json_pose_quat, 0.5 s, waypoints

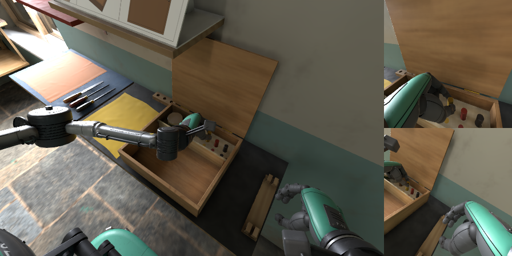R 472 -334 154, 9 28 -96, 97 17 15, 26, tips 15 26 124, 24 67 126, 7 67 125, -10 40 66, -21 39 59. L 599 -74 81, 45 -39 -81, -76 -64 -12, 2, tips 15 -35 124, 16 -59 125, 6 -45 62, -10 -43 55, -22 -42 51. Base. Camera 262 -227 566, 52 34 -78, 57 -82 3
{"right": {"position": [0.472, -0.334, 0.154], "rotation": [0.052, -0.628, -0.764, -0.139], "gripper": 0.026, "thumb": [0.015, 0.026, 0.124], "index": [0.024, 0.067, 0.126], "middle": [0.007, 0.067, 0.125], "ring": [-0.010, 0.040, 0.066], "little": [-0.021, 0.039, 0.059]}, "left": {"position": [0.599, -0.074, 0.081], "rotation": [0.079, 0.854, -0.417, 0.301], "gripper": 0.002, "thumb": [0.015, -0.035, 0.124], "index": [0.016, -0.059, 0.125], "middle": [0.006, -0.045, 0.062], "ring": [-0.010, -0.043, 0.055], "little": [-0.022, -0.042, 0.051]}, "base": [0.000, 0.000, 0.000]}

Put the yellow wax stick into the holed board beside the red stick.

{"right": {"thumb": [0.015, 0.026, 0.125]}, "left": {"position": [0.599, -0.071, 0.064], "rotation": [0.087, 0.850, -0.413, 0.316], "gripper": 0.000, "thumb": [0.017, -0.047, 0.120], "index": [0.017, -0.049, 0.121], "ring": [-0.011, -0.044, 0.055]}}
